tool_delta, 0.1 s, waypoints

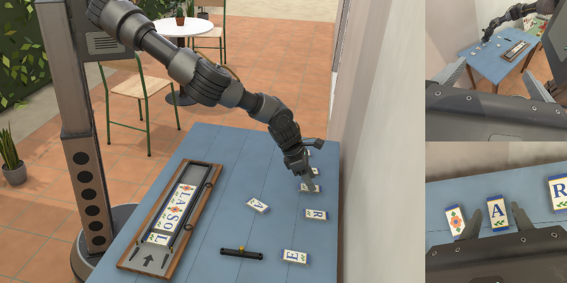R 319 764 992, 50 86 -10, -19 0 -98, 56. L -156 302 1710, 37 33 -87, -93 17 -33, 110. Camera 798, 0 53 85, 100 0 0

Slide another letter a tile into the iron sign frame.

R494500510501500501494 L500500500
